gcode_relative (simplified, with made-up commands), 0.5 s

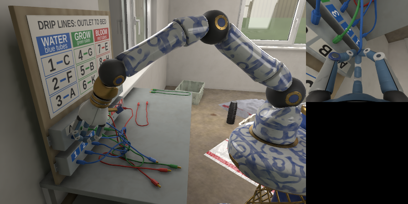R 736 -34 172, 45 -19 -87, 2 98 -20, 2, tips 0 -9 145, 9 6 145, -4 6 144. Base. Camera 608 530 529, -16 -90 -40, -98 18 0

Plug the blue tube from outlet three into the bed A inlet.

G91 G1 X-5.5 Y2.6 Z0.0 A0.0 B0.0 C0.0 S21.5
M100 (thumb) 0.0 -27.8 12.1
M100 (index) 29.0 17.3 16.9
M100 (middle) -31.2 16.9 16.7
M100 (base) 0.7 -0.1 0.0
